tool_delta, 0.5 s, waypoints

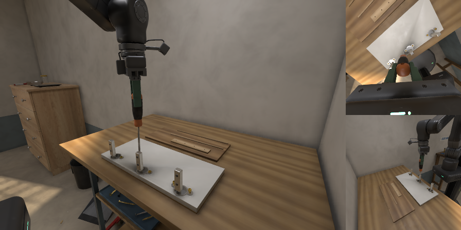R -107 91 453, -1 100 0, 35 1 -94, 31. Base. Camera 1120, 0 28 96, 100 1 0

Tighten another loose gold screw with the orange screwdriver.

R542565499499500373491 B500500500
